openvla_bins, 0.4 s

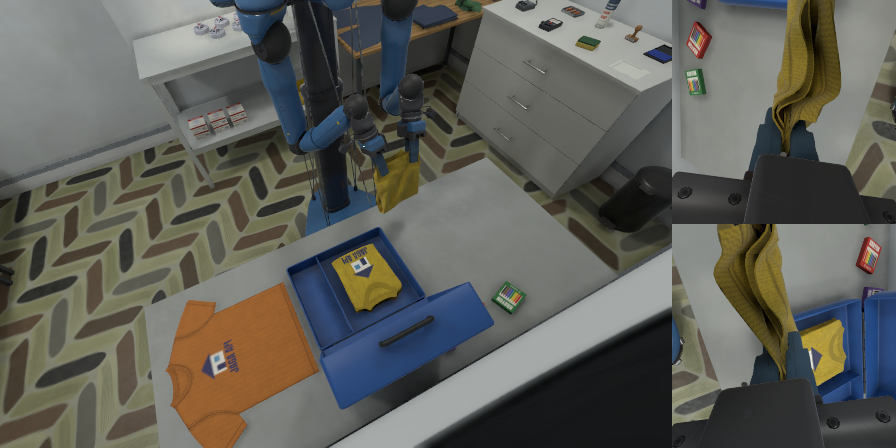R 156 -177 1022, 43 76 48, 34 36 -87, 10. L 259 -224 1043, 12 90 42, -34 -36 87, 11. Base. Camera 1823, -8 -55 -83

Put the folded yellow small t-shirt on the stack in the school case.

128 128 128 128 128 128 13 128 128 128 128 128 128 14 173 42 125
